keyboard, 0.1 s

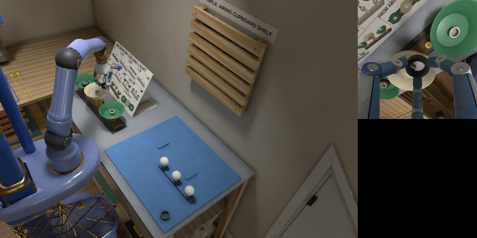R -331 993 1252, 1 100 0, -50 0 -87, 37, tips 0 -27 146, 23 13 146, -22 13 146. Base. Camera 1200, 6 70 71, 100 -8 0

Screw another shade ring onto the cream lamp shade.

> a14 f8 w5 q5 x15
